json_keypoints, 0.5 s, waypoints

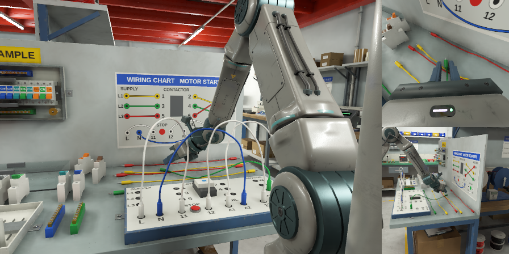R 643 -10 50, 72 38 -58, 47 -88 -1, 19. Base. Camera -118 289 292, 88 -45 -14, -45 -89 2
{"arm": {"points": [556.9, -55.6, 120.5, 633.7, 7.4, 50.5, 651.8, -26.7, 50.3]}, "base": [0.0, 0.0, 0.000]}

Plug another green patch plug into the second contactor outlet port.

{"arm": {"points": [578.0, -52.6, 89.2, 650.8, 14.8, 19.0, 670.7, -18.3, 18.5]}}
